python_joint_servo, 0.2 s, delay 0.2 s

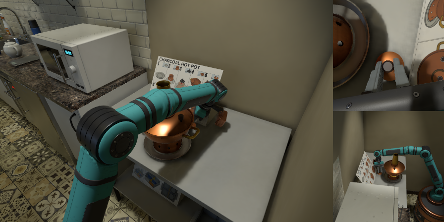R joints -7 26 81 25 88 57, 832 189 36, -28 39 -87, 81 58 0, 21. Base. Camera 257 -333 666, 51 63 -58, 76 -65 -5
arm.servo_j([-0.120, 0.451, 1.420, 0.439, 1.533, 0.991])
arm.gripper.move(0.021)
base.move(0.000, 0.000, 0.000)

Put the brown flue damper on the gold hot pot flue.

arm.servo_j([-0.119, 0.444, 1.392, 0.438, 1.565, 1.005])
arm.gripper.move(0.000)
